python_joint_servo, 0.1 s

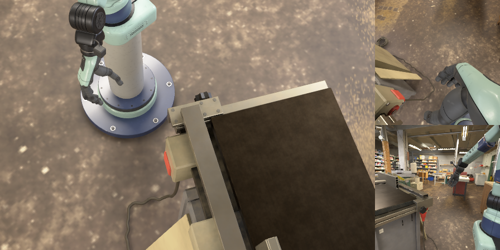R joints 32 -12 69 118 27 39 44, 298 340 1000, -29 54 -79, 92 -9 -39, 67, tips 15 8 125, 21 89 126, 4 91 125, -12 92 122, -27 93 107. Camera 608 890 2295, -29 -23 -93, -72 69 6
arm.servo_j([0.557, -0.212, 1.201, 2.067, 0.473, 0.676, 0.760])
arm.gripper.move(0.067)
arm.move_thumb(0.015, 0.008, 0.125)
arm.move_index(0.021, 0.089, 0.126)
arm.move_middle(0.004, 0.091, 0.125)
arm.move_ring(-0.012, 0.092, 0.122)
arm.move_little(-0.027, 0.093, 0.107)

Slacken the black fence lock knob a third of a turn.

arm.servo_j([0.568, -0.030, 1.358, 2.237, 0.577, 0.384, 0.938])
arm.gripper.move(0.079)
arm.move_thumb(0.015, 0.000, 0.125)
arm.move_index(0.021, 0.094, 0.125)
arm.move_middle(0.004, 0.095, 0.125)
arm.move_ring(-0.012, 0.095, 0.122)
arm.move_little(-0.027, 0.096, 0.106)
